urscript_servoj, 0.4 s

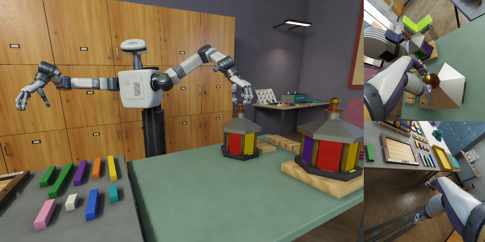R joints 94 57 -80 104 69 -77 47, 601 -271 283, 0 0 -100, 100 0 0, 96, tips 15 -12 123, 21 106 124, 4 106 125, -13 107 122, -28 104 102. L joints 39 134 -65 103 92 -40 49, 259 728 269, 0 0 -100, -50 -87 0, 35, tips 15 -22 125, 24 -72 125, 6 -72 125, -10 -40 66, -21 -39 60. Torso joints 649. Base. Camera 1164 759 368, -91 -35 -21, -35 94 -4
servoj([1.6463, 1.0004, -1.4031, 1.8080, 1.1969, -1.3385, 0.8263]) # right
rq_move(0) # right
set_thumb([0.015, -0.012, 0.123]) # right
set_index([0.021, 0.106, 0.124]) # right
set_middle([0.004, 0.106, 0.125]) # right
set_ring([-0.013, 0.107, 0.122]) # right
set_little([-0.028, 0.104, 0.102]) # right
servoj([0.6802, 2.3351, -1.1327, 1.7915, 1.5977, -0.6970, 0.8481]) # left
rq_move(162) # left
set_thumb([0.015, -0.022, 0.125]) # left
set_index([0.024, -0.072, 0.125]) # left
set_middle([0.006, -0.072, 0.125]) # left
set_ring([-0.010, -0.040, 0.066]) # left
set_little([-0.021, -0.039, 0.060]) # left
set_torso([0.649])
set_base([0.000, 0.000, 0.0000])

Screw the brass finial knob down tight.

servoj([0.6794, 2.3329, -1.1379, 1.7936, 1.5911, -0.6914, 0.8542]) # left
rq_move(229) # left
set_thumb([0.015, -0.030, 0.125]) # left
set_index([0.024, -0.063, 0.125]) # left
set_middle([0.006, -0.066, 0.125]) # left
set_base([0.000, 0.000, -0.0001])
